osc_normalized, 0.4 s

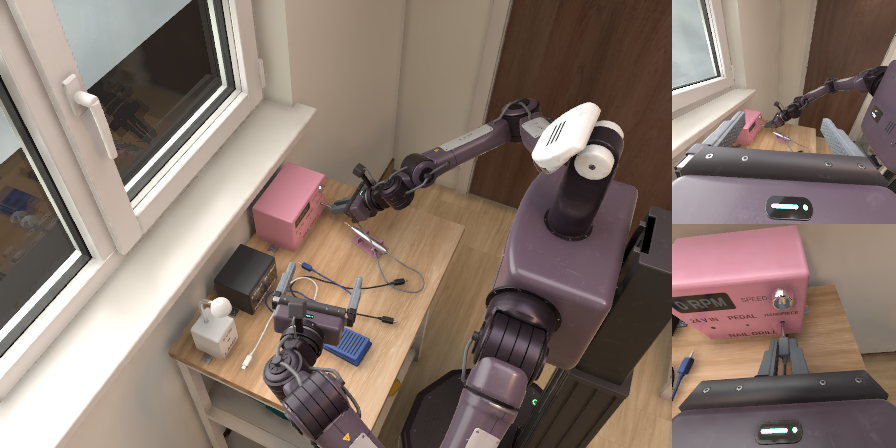R 589 -199 53, 77 0 -63, 0 -100 0, 15. L 406 232 400, 20 -97 -11, -98 -20 -2, 110. Base. Camera 107 792 1309, 28 -57 -77, -90 -43 -1

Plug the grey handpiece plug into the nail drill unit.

[0.060, 0.002, 0.002, 0.000, 0.000, 0.000, 1.00, 0.000, 0.000, 0.000, 0.000, 0.000, 0.000, -1.00, 0.000, 0.000, 0.000]
